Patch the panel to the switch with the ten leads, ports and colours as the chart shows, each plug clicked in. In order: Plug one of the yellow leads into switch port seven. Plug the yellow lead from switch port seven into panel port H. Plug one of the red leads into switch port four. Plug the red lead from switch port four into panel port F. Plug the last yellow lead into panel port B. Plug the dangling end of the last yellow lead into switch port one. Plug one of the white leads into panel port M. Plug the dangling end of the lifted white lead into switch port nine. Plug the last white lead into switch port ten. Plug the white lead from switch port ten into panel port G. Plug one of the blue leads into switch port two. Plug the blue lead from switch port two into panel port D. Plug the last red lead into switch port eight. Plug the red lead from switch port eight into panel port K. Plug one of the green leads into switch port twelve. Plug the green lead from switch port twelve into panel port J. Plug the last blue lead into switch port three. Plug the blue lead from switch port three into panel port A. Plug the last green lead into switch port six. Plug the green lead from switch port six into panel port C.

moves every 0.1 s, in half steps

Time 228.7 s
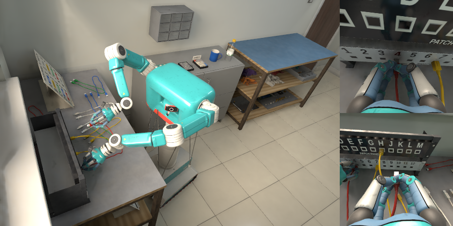C541 R429747495421542456488560579005t500497620i506500623m500516622r485500622e449673565 L429771439426556463432436537002t500501620i506500623m500485622r484500622e536713455

L495496497m501525483r526499483
L493496496t500485488i470500474m501528480r529499480
L495496497t500483486i467500470m501531476r532499476
Lt500481484i465500466m501533473r535499473
Lm501533473r535499473
Lr535500472
hold
L493496496
hold
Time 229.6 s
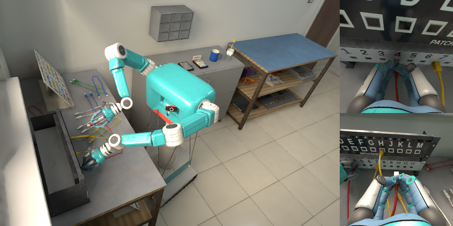C541 R430747495420542456488560579005t500497620i506500623m500516622r485500622e449673565 L429771439427557463432437537002t500500619i506500623m500485622r484500622e535714456

hold
hold
hold
L495496497503500504500
L496496496506500505500
L497496496508502506500
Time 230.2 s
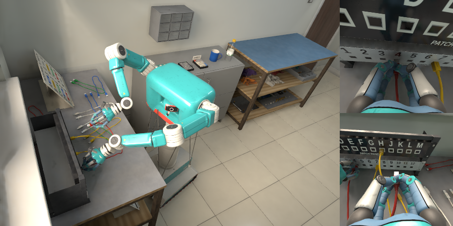C541 R429747495420542456488560579005t500497620i506500623m500516622r485500622e449673565 L429771439426557464433435535002t500500619i506500623m500485622r484500622e536714455

L497496496508500506500
L495496497506500505500
L493496496504500504500
hold
R499498502 L491496496
hold
